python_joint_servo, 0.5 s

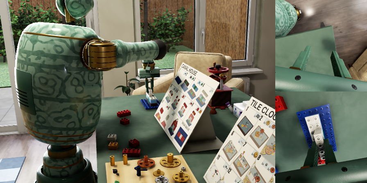R joints 99 -3 -102 60 -115 94 -26, 560 39 88, 1 0 -100, -87 50 -1, 14. L joints 84 71 -76 123 120 -111 30, 418 323 131, -1 1 -100, 84 54 0, 48. Torso joints 254. Base. Camera -540 -1223 560, 60 75 -27, 77 -64 -4
right.servo_j([1.722, -0.049, -1.775, 1.040, -2.010, 1.636, -0.450])
right.gripper.move(0.014)
left.servo_j([1.461, 1.238, -1.328, 2.141, 2.094, -1.942, 0.526])
left.gripper.move(0.048)
torso.move(0.254)
base.move(0.000, 0.000, 0.000)

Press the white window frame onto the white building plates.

right.servo_j([1.715, -0.052, -1.778, 1.031, -2.010, 1.630, -0.453])
right.gripper.move(0.032)
left.servo_j([1.460, 1.238, -1.328, 2.140, 2.092, -1.941, 0.525])
